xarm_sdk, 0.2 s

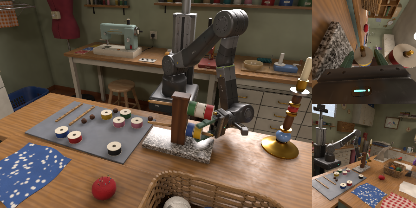R 542 212 91, 72 -68 -10, 17 4 98, 63. Base. Camera 1212 255 570, -84 -27 -48, -31 95 0
arm.set_servo_cartesian([542.1, 211.9, 91.0, 96.0, 8.4, 47.5])
arm.set_gripper_position(483)
base.move(0.0, 0.0, 0.0)

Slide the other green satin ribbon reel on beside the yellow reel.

arm.set_servo_cartesian([538.7, 212.3, 91.6, 96.0, 8.3, 47.4])
base.move(0.0, -0.1, 0.0)
